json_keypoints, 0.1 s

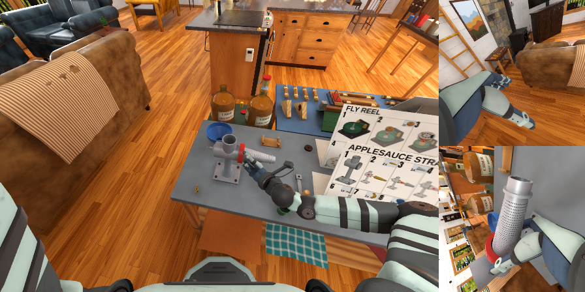R 510 -99 167, 70 65 29, 46 -10 -88, 81, tips 13 -10 103, 20 89 104, 5 90 105, -8 34 55. L 406 443 571, 40 28 -87, 57 -82 0, 81, tips 13 10 103, 18 -89 104, 3 -89 105, -11 -90 102. Base. Head 0 50. Camera 130 -1 679, 64 0 -77, 0 -100 0
{"right": {"points": [425.6, -177.6, 132.3, 486.6, -94.4, 211.6, 532.5, -104.0, 122.6], "thumb": [12.5, -10.1, 103.4], "index": [20.3, 88.8, 104.4], "middle": [5.1, 89.6, 104.9], "ring": [-8.1, 33.6, 55.5]}, "left": {"points": [357.8, 409.9, 675.9, 434.6, 402.1, 571.2, 377.4, 484.8, 571.4], "thumb": [12.6, 10.3, 103.3], "index": [17.8, -89.0, 104.3], "middle": [3.3, -89.5, 105.3], "ring": [-10.6, -90.1, 102.1]}, "base": [0.0, 0.0, 0.000], "head": [0.000, 0.872]}

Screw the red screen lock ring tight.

{"right": {"points": [441.9, -178.4, 110.3, 476.4, -89.9, 199.2, 547.6, -105.1, 129.7], "thumb": [12.6, -9.8, 103.7], "index": [20.2, 88.3, 104.7], "ring": [-8.1, 33.6, 55.6]}, "left": {"points": [358.4, 409.9, 675.8, 435.1, 402.1, 571.0, 377.9, 484.9, 571.2]}, "base": [-0.1, 0.0, 0.000]}
